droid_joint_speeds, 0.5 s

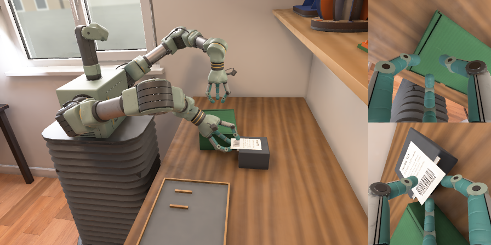R joints 112 18 -121 118 -159 86 90, 584 -60 79, 77 0 -64, -64 0 -77, 43, tips 0 -30 147, 26 15 146, -25 15 146. L joints 124 36 -119 94 -94 99 -7, 513 219 147, -1 0 -100, 90 -43 -1, 36, tips 0 26 147, 23 -13 147, -22 -13 147. Torso joints 244. Base. Camera 596 -934 622, -19 87 -46, 98 18 -7

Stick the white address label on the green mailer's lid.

[-0.01, 0.00, 0.00, -0.02, 0.01, -0.01, -0.01, 0.76, 0.000, 0.010, 0.001, -0.009, -0.005, 0.000, 0.009, -0.005, 0.000, 0.00, 0.00, 0.00, 0.00, 0.00, 0.00, 0.00, 0.75, 0.000, 0.000, 0.000, 0.000, 0.000, 0.000, 0.000, 0.000, 0.000, 0.000, 0.000, 0.000, 0.000]
